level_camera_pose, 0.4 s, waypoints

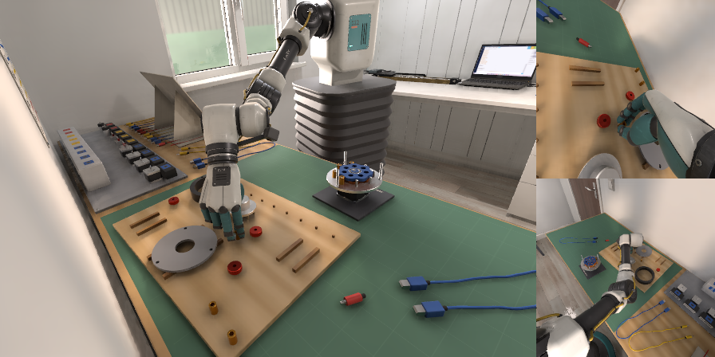R -96 355 440, 0 100 1, 0 1 -100, 2, tips 15 38 124, 24 54 126, 6 57 125, -10 40 62, -21 40 56. Base. Camera 387, -4 48 88, 100 9 0
R476589360500600501500501400002t500500500i500500500m500500500r500500500l500500500 B500500500

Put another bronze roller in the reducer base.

R479576360500600501500501400000t501507498i499494498m500495498r500500496l500501497 B499500500
